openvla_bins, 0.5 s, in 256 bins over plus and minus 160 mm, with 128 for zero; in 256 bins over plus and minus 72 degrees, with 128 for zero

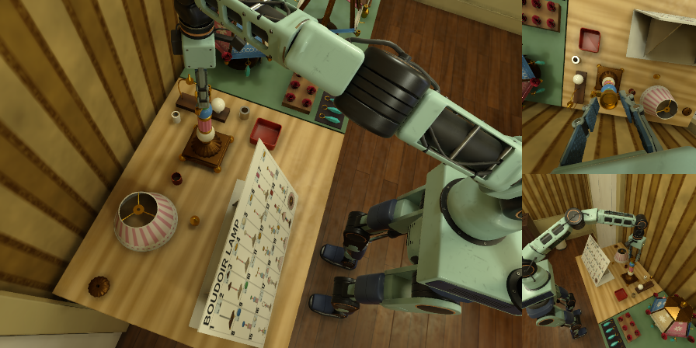R -137 -196 788, -10 43 90, 13 90 -41, 47. Base. Camera 929, 11 -42 -90

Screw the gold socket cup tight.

127 128 127 137 91 49 87 128 128 128
